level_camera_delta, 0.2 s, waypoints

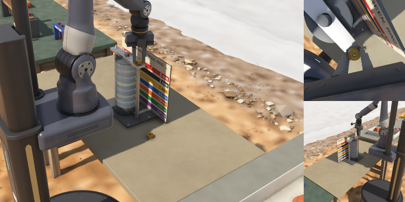R -22 664 1380, 1 100 1, 97 -1 25, 29. Base. Camera 975, 3 53 85, 100 -5 0

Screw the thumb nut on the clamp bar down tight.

R499500499500555501491 B500500500
